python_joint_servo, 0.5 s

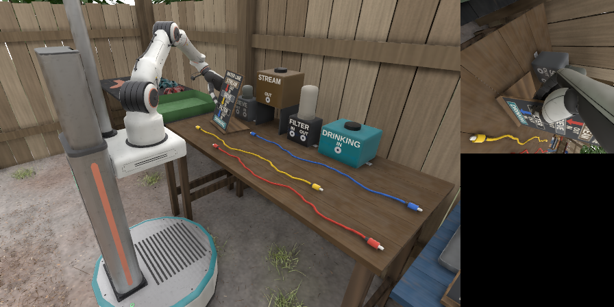R joints -38 49 69 -70 97 13, 608 243 126, -40 -63 -67, 91 -21 -34, 1, tips 22 60 175, 29 81 177, 6 82 177, -18 83 172, -39 81 155. Torso joints 527. Base. Camera -260 -960 579, 55 69 -48, 78 -63 -1
arm.servo_j([-0.668, 0.849, 1.212, -1.219, 1.685, 0.232])
arm.gripper.move(0.001)
arm.move_thumb(0.022, 0.060, 0.175)
arm.move_index(0.029, 0.081, 0.177)
arm.move_middle(0.006, 0.082, 0.177)
arm.move_ring(-0.018, 0.083, 0.172)
arm.move_little(-0.039, 0.081, 0.155)
torso.move(0.527)
base.move(0.000, 0.000, 0.000)

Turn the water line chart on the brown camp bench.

arm.servo_j([-0.769, 0.761, 1.361, -1.215, 1.520, 0.251])
arm.gripper.move(0.000)
arm.move_thumb(0.024, 0.081, 0.167)
arm.move_index(0.028, 0.067, 0.173)
arm.move_middle(0.006, 0.078, 0.175)
arm.move_ring(-0.018, 0.082, 0.172)
arm.move_little(-0.039, 0.080, 0.154)
